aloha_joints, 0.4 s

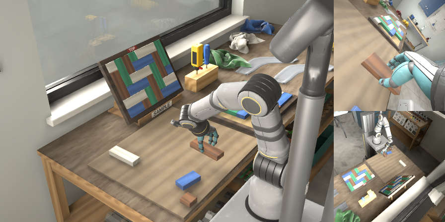R joints -87 15 -87 132 -29 54 112, 354 -88 90, 0 -1 -100, -7 -100 1, 36, tips 13 14 104, 18 63 105, 3 63 105. Torso joints 482. Base. Camera -298 896 959, 55 -65 -52, -78 -63 -3
[-1.526, 0.261, -1.523, 2.302, -0.501, 0.937, 1.962, 0.45, 0.013, 0.014, 0.104, 0.018, 0.063, 0.105, 0.003, 0.063, 0.105, 0.482, 0.000, 0.000, 0.000]

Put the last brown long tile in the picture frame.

[-0.804, 0.550, -1.158, 2.013, -0.300, 0.874, 1.725, 0.27, 0.013, 0.028, 0.102, 0.017, 0.054, 0.103, 0.004, 0.057, 0.104, 0.482, 0.000, 0.000, 0.000]
